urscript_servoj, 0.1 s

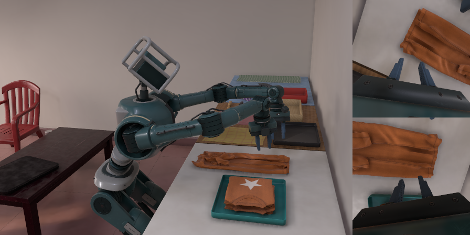R joints 106 9 -97 67 -73 80 -48, 550 15 123, 10 17 -98, 96 24 14, 37. L joints 98 26 -88 55 101 -89 -49, 618 173 113, 7 -20 -98, -98 -18 -3, 40. Torso joints 217. Base. Camera 486 -1608 781, -18 93 -31, 98 18 -3
servoj([1.8422, 0.1622, -1.7012, 1.1619, -1.2764, 1.4040, -0.8446]) # right
rq_move(170) # right
servoj([1.7073, 0.4479, -1.5422, 0.9625, 1.7614, -1.5495, -0.8629]) # left
rq_move(162) # left
set_torso([0.217])
set_base([0.000, 0.000, 0.0000])

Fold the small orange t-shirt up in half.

servoj([1.8126, 0.1307, -1.7039, 1.0579, -1.2763, 1.3929, -0.8455]) # right
servoj([1.6892, 0.4071, -1.5370, 0.9001, 1.7564, -1.5404, -0.9397]) # left
set_base([0.000, 0.000, -0.0003])
